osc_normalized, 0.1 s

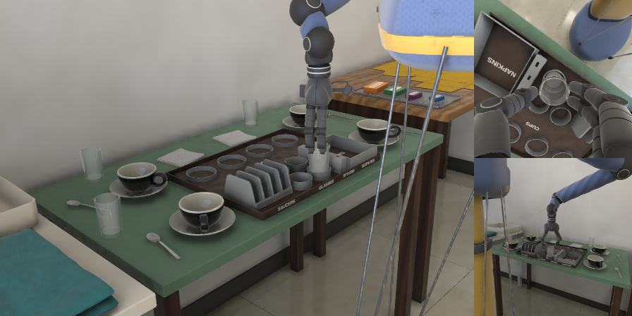R 332 -432 108, -1 0 -100, 0 100 0, 56, tips 0 -40 176, 15 39 178, -15 39 178. Base. Camera 144 954 618, 27 -89 -37, -96 -27 -5

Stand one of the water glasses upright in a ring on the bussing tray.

[0.038, -0.059, 0.050, 0.000, 0.000, 0.000, -0.06, 0.000, -0.006, 0.000, 0.000, 0.009, 0.000, 0.000, 0.016, 0.000, 0.000, 0.000, 0.000]
